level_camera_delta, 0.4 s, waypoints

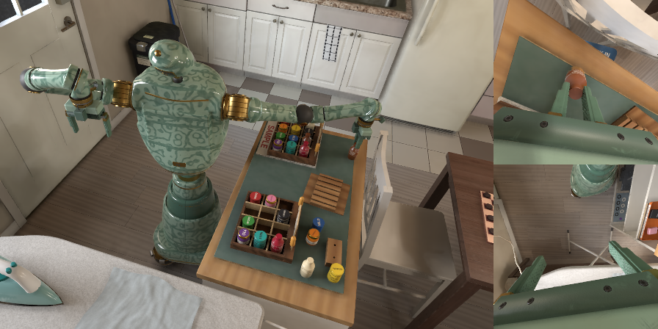R -497 812 956, 0 100 0, 99 0 -11, 110. L 590 1048 1233, 1 100 0, 3 0 -100, 23. Base. Camera 1149, 5 70 71, 100 -6 0

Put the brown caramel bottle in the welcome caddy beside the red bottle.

R500500500 L498496499500500500496 B500500500
